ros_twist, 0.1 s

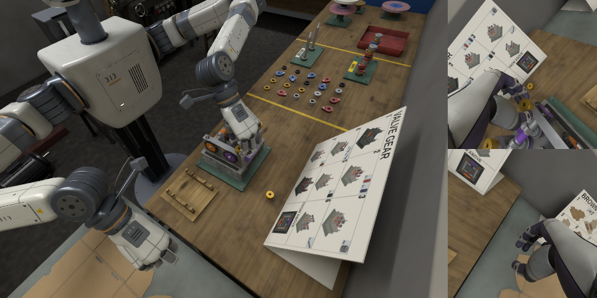R 563 -284 136, 0 0 -100, 100 5 0, 24, tips 15 27 124, 23 66 126, 7 67 125, -9 40 66, -21 39 59. L 556 30 164, -1 0 -100, -97 23 1, 18, tips 15 -30 125, 24 -63 126, 6 -63 125, -10 -42 56, -22 -42 51. Camera 765 -271 657, -40 44 -80, 80 60 -6

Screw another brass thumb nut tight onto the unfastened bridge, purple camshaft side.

right_twist: {linear: {x: 0.000, y: 0.001, z: 0.000}, angular: {x: 0.00, y: 0.00, z: 0.00}}
right_gripper: {position: 0.024}
right_thumb: {thumb_x: 0.000, thumb_y: 0.000, thumb_z: 0.000}
right_index: {index_x: 0.000, index_y: 0.000, index_z: 0.000}
right_middle: {middle_x: 0.000, middle_y: 0.000, middle_z: 0.000}
right_ring: {ring_x: 0.000, ring_y: 0.000, ring_z: 0.000}
right_little: {little_x: 0.000, little_y: 0.000, little_z: 0.000}
left_twist: {linear: {x: 0.003, y: 0.005, z: -0.010}, angular: {x: 0.02, y: 0.02, z: -1.66}}
left_gripper: {position: 0.003}
left_thumb: {thumb_x: 0.000, thumb_y: 0.000, thumb_z: 0.000}
left_index: {index_x: 0.000, index_y: 0.000, index_z: 0.000}
left_middle: {middle_x: 0.000, middle_y: 0.000, middle_z: 0.000}
left_ring: {ring_x: 0.000, ring_y: 0.000, ring_z: 0.000}
left_little: {little_x: 0.000, little_y: 0.000, little_z: 0.000}
